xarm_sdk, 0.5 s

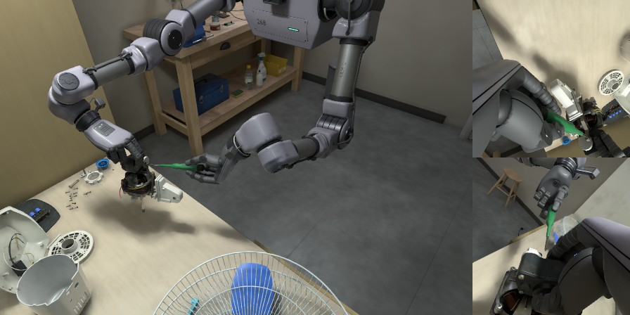R 629 -71 253, -5 19 -98, -32 93 20, 37, tips 16 15 124, 22 66 126, 5 69 125, -12 43 55, -28 40 51. L 541 72 258, 44 -89 -12, -4 -16 99, 7, tips 15 -34 124, 21 -58 125, 5 -55 125, -12 -43 56, -28 -41 50. Base. Camera 889 581 797, -54 -53 -65, -67 74 -4
right.set_servo_cartesian([629.4, -71.5, 252.9, 168.6, 0.8, -161.2])
right.set_gripper_position(326)
right.move_thumb(15.9, 15.3, 124.4)
right.move_index(22.1, 65.8, 125.7)
right.move_middle(5.0, 68.5, 125.3)
right.move_ring(-11.8, 42.9, 55.5)
right.move_little(-27.8, 40.3, 50.7)
left.set_servo_cartesian([541.4, 71.9, 258.4, 97.0, -6.2, 25.3])
left.set_gripper_position(65)
left.move_thumb(15.4, -33.7, 123.7)
left.move_index(21.4, -57.5, 125.3)
left.move_middle(5.0, -54.6, 124.5)
left.move_ring(-11.8, -42.6, 55.8)
left.move_little(-27.9, -40.7, 50.5)
base.move(0.0, 0.0, 0.0)

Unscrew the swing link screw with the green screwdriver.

right.set_servo_cartesian([630.8, -71.9, 256.1, 168.6, 0.9, -161.3])
right.set_gripper_position(195)
right.move_thumb(17.5, 48.4, 115.4)
right.move_index(21.1, 51.8, 121.6)
right.move_middle(5.0, 54.2, 119.6)
right.move_ring(-11.6, 42.2, 56.0)
right.move_little(-27.4, 39.8, 50.9)
left.set_servo_cartesian([540.2, 70.4, 260.6, 105.0, -60.3, 15.4])
left.set_gripper_position(0)
left.move_thumb(16.5, -60.8, 112.7)
left.move_index(20.4, -40.2, 118.0)
left.move_middle(5.0, -43.8, 118.7)
left.move_ring(-11.6, -42.3, 56.1)
left.move_little(-27.6, -40.4, 50.4)
